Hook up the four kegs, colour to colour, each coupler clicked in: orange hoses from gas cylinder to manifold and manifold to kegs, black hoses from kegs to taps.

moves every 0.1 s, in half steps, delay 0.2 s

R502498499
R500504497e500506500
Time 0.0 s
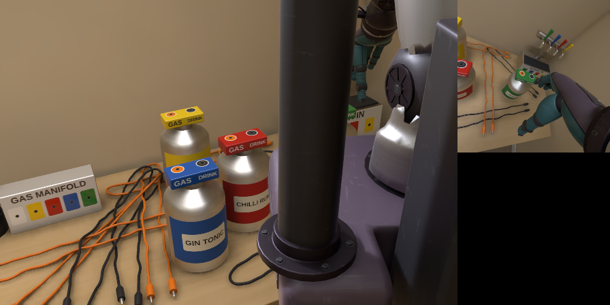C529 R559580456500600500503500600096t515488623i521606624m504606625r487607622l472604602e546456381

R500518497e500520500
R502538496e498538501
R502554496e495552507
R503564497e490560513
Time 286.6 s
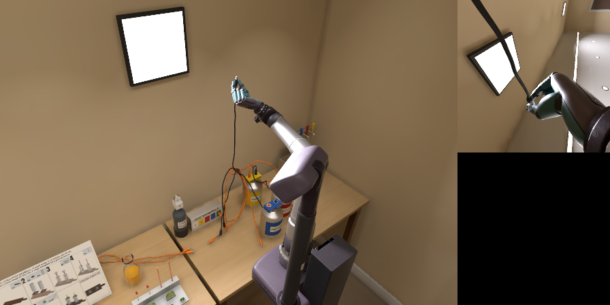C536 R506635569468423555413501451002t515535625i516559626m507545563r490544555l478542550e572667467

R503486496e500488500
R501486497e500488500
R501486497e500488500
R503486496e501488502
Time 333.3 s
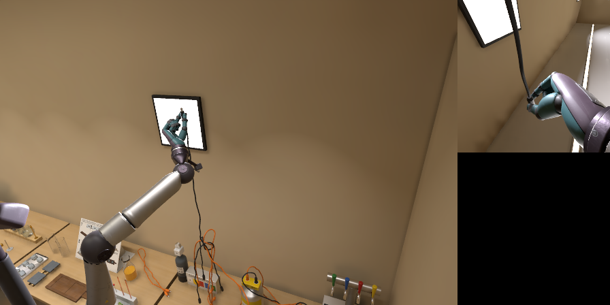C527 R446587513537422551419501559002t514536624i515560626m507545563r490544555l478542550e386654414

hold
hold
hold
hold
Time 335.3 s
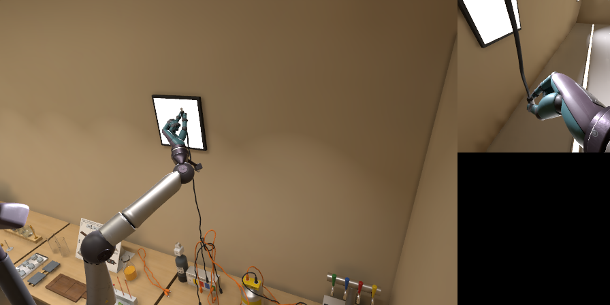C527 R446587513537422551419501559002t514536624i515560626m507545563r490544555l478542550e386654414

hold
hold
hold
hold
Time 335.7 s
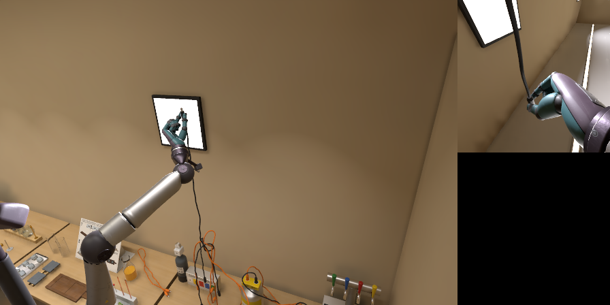C527 R446587513537422551419501559002t514536624i515560626m507545563r490544555l478542550e386654414

hold
Rt503531486i506468484
hold
hold
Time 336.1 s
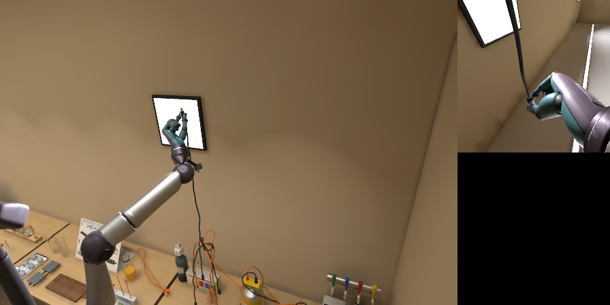C527 R446587513537422551419501559002t514536624i515560626m507545563r490544555l478542550e386654414

hold
hold
hold
Rt508530486
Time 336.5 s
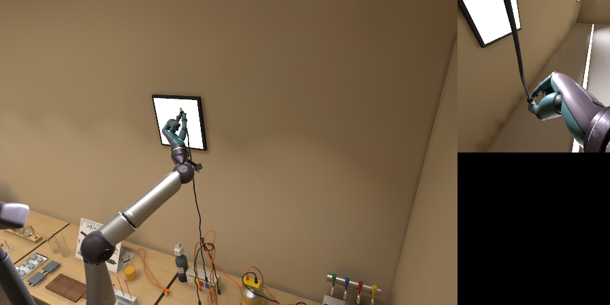C527 R446587513537422551419501559001t511536624i517559626m507545563r490544555l478542550e386654414

hold
hold
hold
Rt510530486
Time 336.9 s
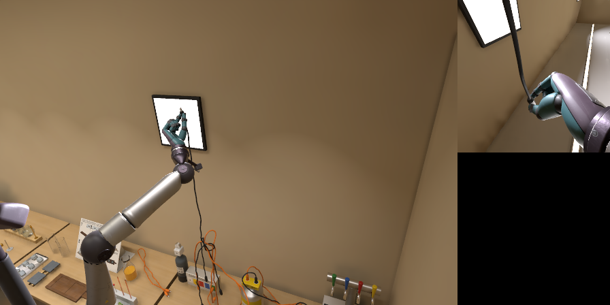C527 R446587513537422551419501559001t510536624i517559626m507545563r490544555l478542550e386654414

hold
hold
hold
hold
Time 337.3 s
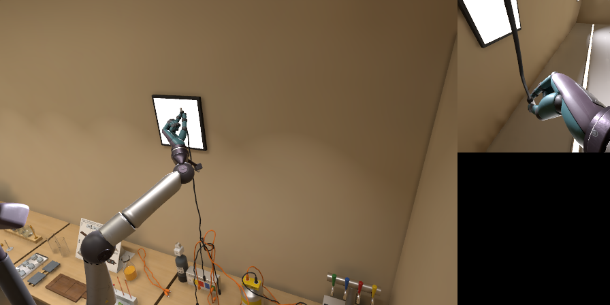C527 R446587513537422551419501559001t513536624i517559626m507545563r490544555l478542550e386654414

hold
hold
hold
hold
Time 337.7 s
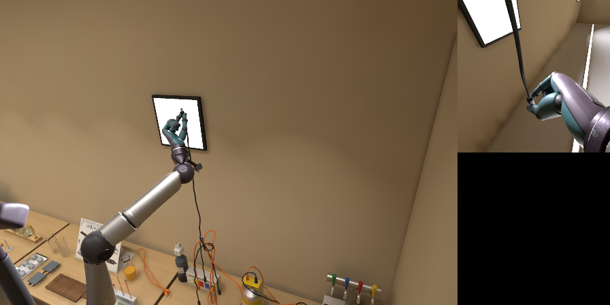C527 R446587513537422551419501559002t514536624i517559626m507545563r490544555l478542550e386654414

hold
hold
hold
hold
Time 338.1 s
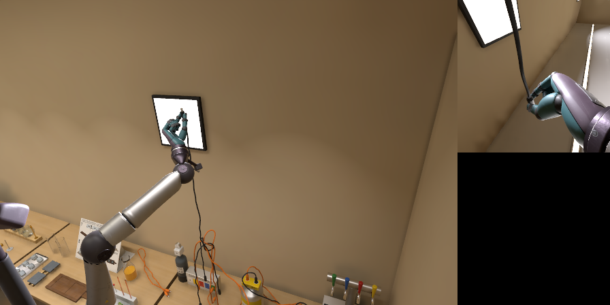C527 R446587513537422551419501559002t514536624i517559626m507545563r490544555l478542550e386654414

hold
hold
hold
hold
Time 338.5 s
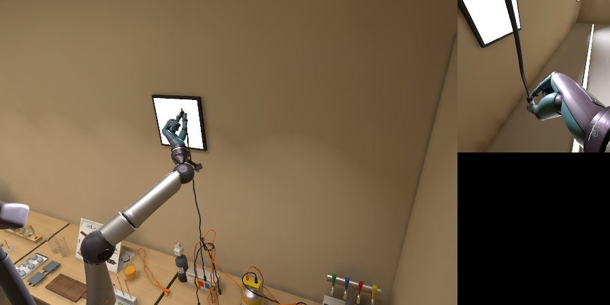C527 R446587513537422551419501559002t515536624i517559626m507545563r490544555l478542550e386654414

hold
hold
hold
R498580498
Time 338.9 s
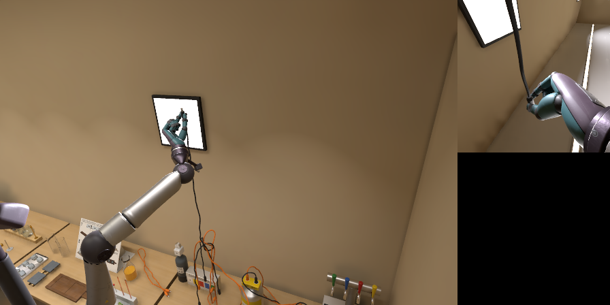C527 R446587513537422551419501559002t515536624i517559626m507545563r490544555l478542550e386654414

R498662498
R500738498
R500794496
R500800494
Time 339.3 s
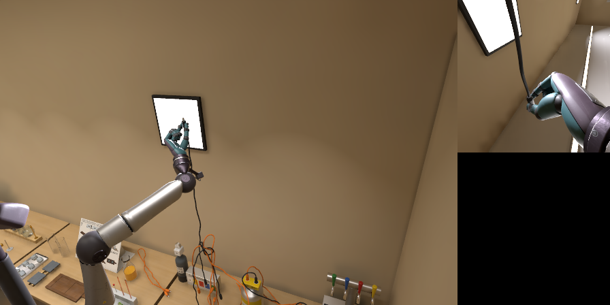C527 R446602514536423552419501559002t515536624i517559626m507545563r490544555l478542550e383653413

R502630494
R500406496
R496256496
R491224491
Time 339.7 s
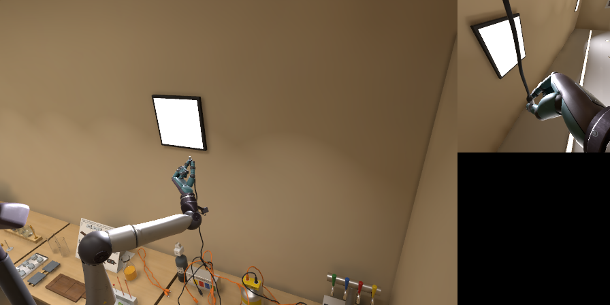C527 R447638514537422551419501559002t515536624i517559626m507545563r490544555l478542550e385654412

R493246492
R499282492
R502408494
R500546494
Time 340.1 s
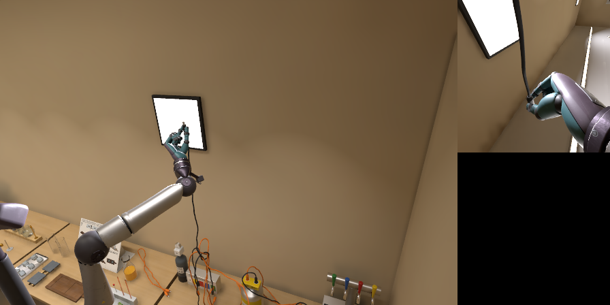C527 R446596514536422552419502559002t515536624i517559626m507545563r490544555l478542550e382653413

R500658496
R498730496
R500790496
R500734496
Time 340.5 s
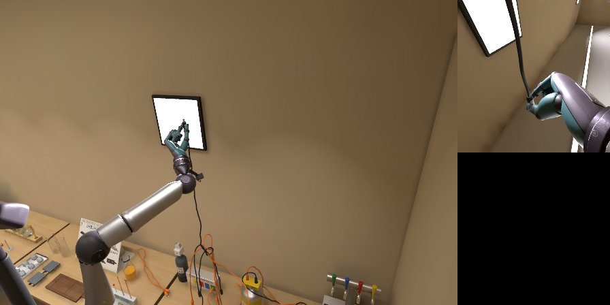C527 R446602514536423552419501559002t515536624i517559626m507545563r490544555l478542550e383653413

R502542496
R498344496
R494250494
R493252492
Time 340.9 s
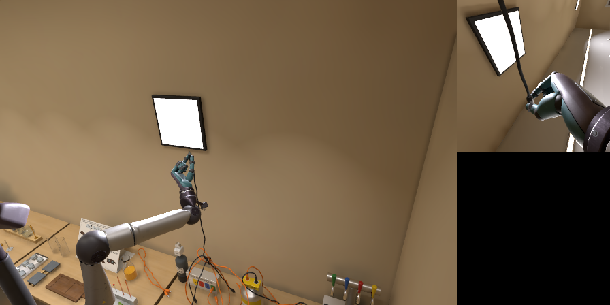C527 R447630514537422551419501559002t516536624i517559626m507545563r490544555l478542550e383653413

R497278492
R500294494
R503336492
R501398492
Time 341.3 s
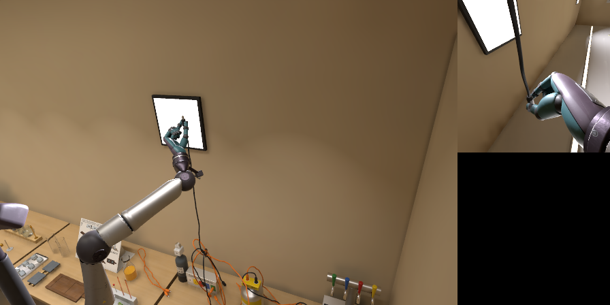C527 R446591514536422552419502559002t516536624i517559626m507545563r490544555l478542550e383653413

R501454492
hold
hold
R498496496
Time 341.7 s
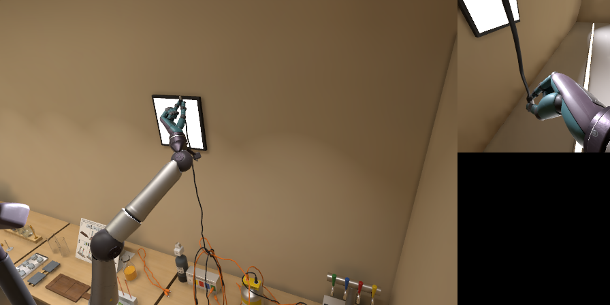C527 R446575513537423552419501559002t516536624i517559626m507545563r490544555l478542550e391655417

hold
hold
hold
hold
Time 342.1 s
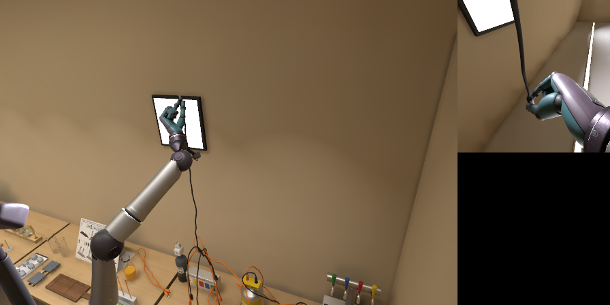C527 R446575513537422551419501559002t516536624i517559626m507545563r490544555l478542550e391655418

hold
hold
Rt503531486
hold
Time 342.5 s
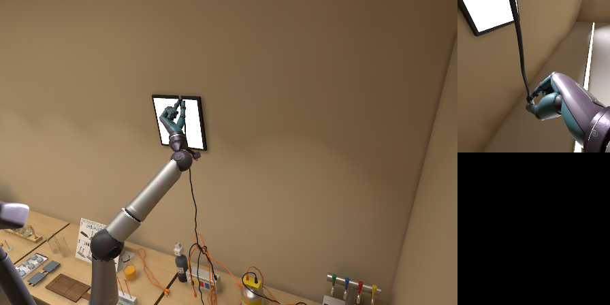C527 R446574513537422551419501559002t516535624i517559626m507545563r490544555l478542550e391655418

hold
hold
hold
hold
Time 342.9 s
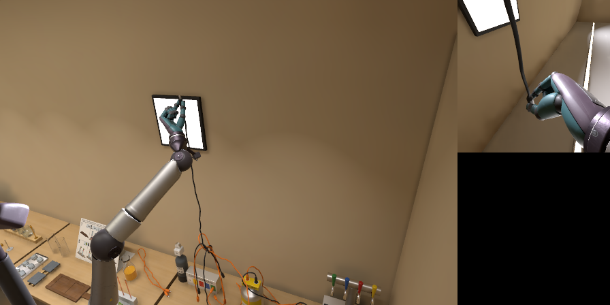C527 R446575513537422551419501559002t516536624i517559626m507545563r490544555l478542550e391655418

hold
hold
hold
hold
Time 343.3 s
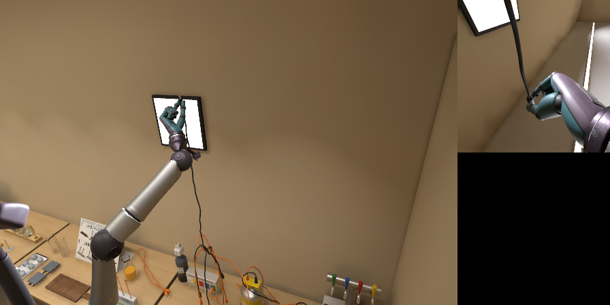C527 R446575513537422551419501559002t515536624i517559626m507545563r490544555l478542550e391655418

hold
hold
hold
hold
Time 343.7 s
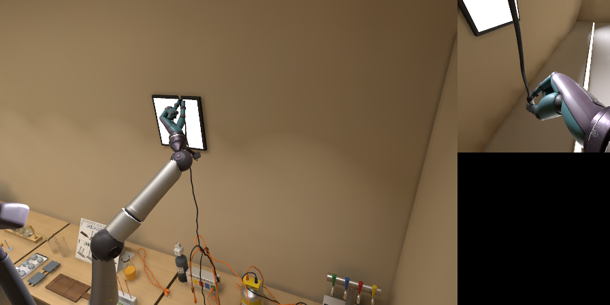C527 R446575513537422551419501559002t515536624i517559626m507545563r490544555l478542550e391655418

hold
hold
hold
hold
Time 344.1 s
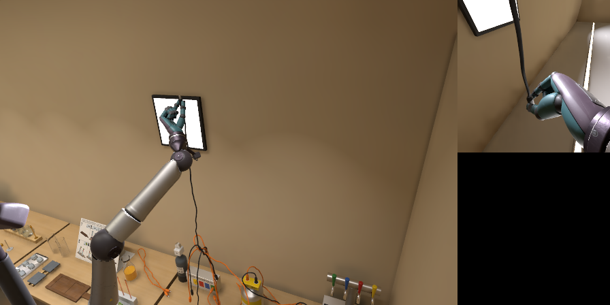C527 R446575513537422551419501559002t515536624i517559626m507545563r490544555l478542550e391655418

hold
hold
hold
hold
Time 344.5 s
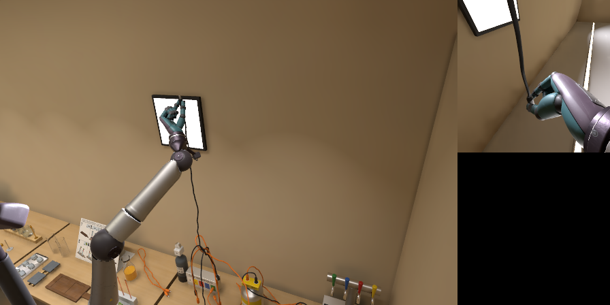C527 R446575513537422551419501559002t515536624i517559626m507545563r490544555l478542550e391655418

hold
hold
hold
hold
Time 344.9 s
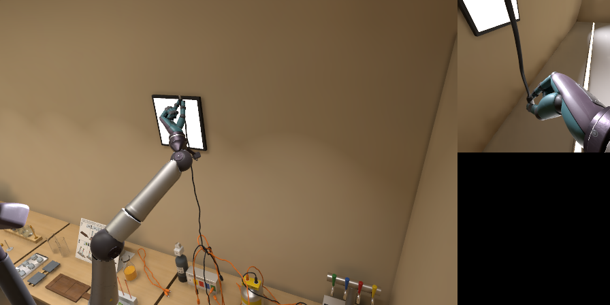C527 R446575513537422551419501559002t515536624i517559626m507545563r490544555l478542550e391655418

hold
hold
hold
hold
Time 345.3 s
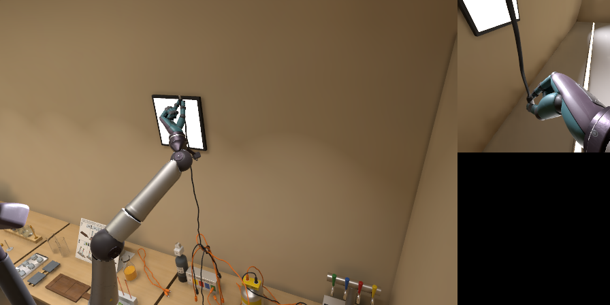C527 R446575513537422551419501559002t515536624i517559626m507545563r490544555l478542550e391655418

hold
hold
hold
hold
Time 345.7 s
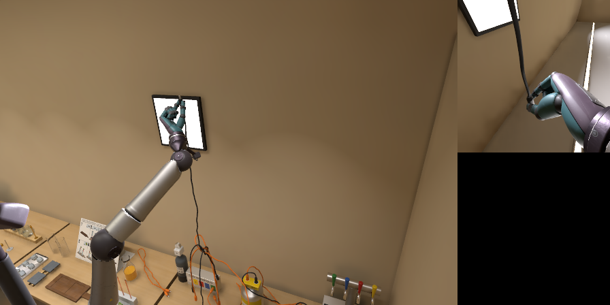C527 R446575513537422551419501559002t515536624i517559626m507545563r490544555l478542550e391655418

hold
hold
hold
hold
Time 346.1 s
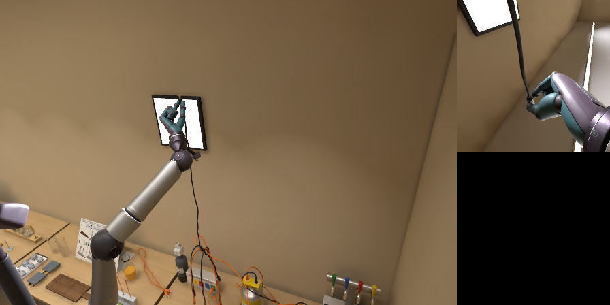C527 R446575513537422551419501559002t515536624i517559626m507545563r490544555l478542550e391655418

hold
hold
hold
hold
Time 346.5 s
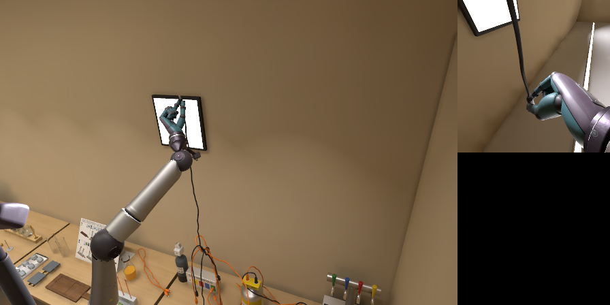C527 R446575513537422551419501559002t515536624i517559626m507545563r490544555l478542550e391655418

R492554494
R486610493
R481656491
R477672488
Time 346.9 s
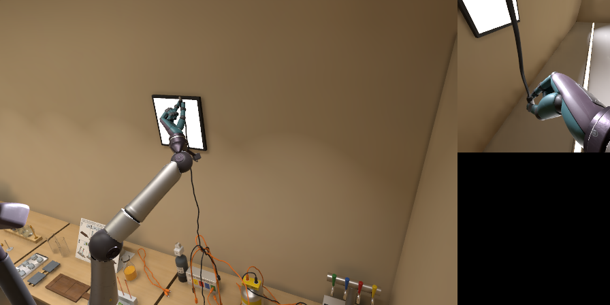C527 R446578513537423552419501559002t515536624i517559626m507545563r490544555l478542550e390655417

R477706488
R477748488
R475724486
R481560489
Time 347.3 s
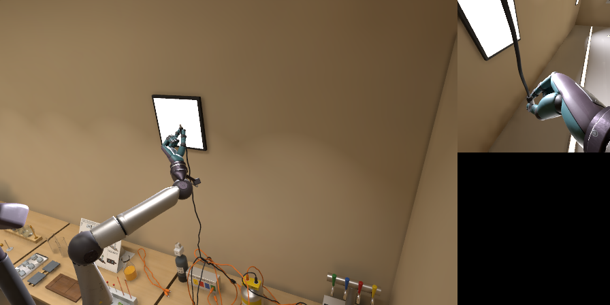C527 R442608512536422551419501559002t515536624i517559626m507545563r490544555l478542550e378652412

R488374493
R492266494
R495262492
R497292492e544504505
